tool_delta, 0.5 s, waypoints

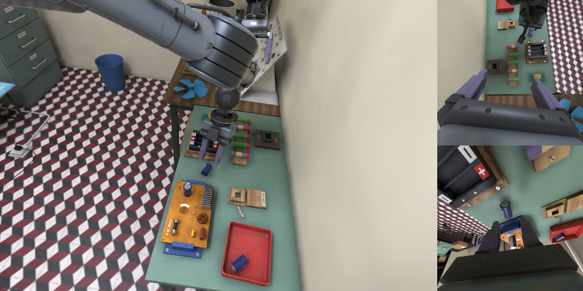R 30 591 484, -18 90 -40, 91 0 -42, 42. L 152 386 763, 2 82 -57, -93 22 28, 94. Base. Camera 661, 7 74 67, 100 -10 0

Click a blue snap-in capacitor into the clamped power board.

R505495498500498500500 L501500501500500500500
